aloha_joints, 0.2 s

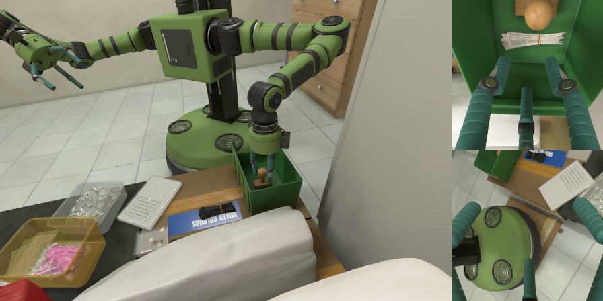R joints 80 38 -51 84 -61 90 -44, 493 -75 655, -13 76 -63, 99 14 -4, 102. L joints 78 98 -93 118 -100 74 -83, 332 461 388, 6 5 -100, -97 25 -5, 45. Torso joints 226. Camera 740 648 834, -62 -48 -62, -55 83 -10
[1.363, 1.715, -1.627, 2.059, -1.744, 1.287, -1.446, 0.44, 1.401, 0.666, -0.889, 1.471, -1.057, 1.572, -0.773, 1.00, 0.226]

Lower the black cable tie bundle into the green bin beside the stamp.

[1.466, 1.709, -1.538, 2.274, -1.901, 1.403, -1.247, 0.44, 1.398, 0.665, -0.887, 1.472, -1.060, 1.572, -0.773, 1.00, 0.227]
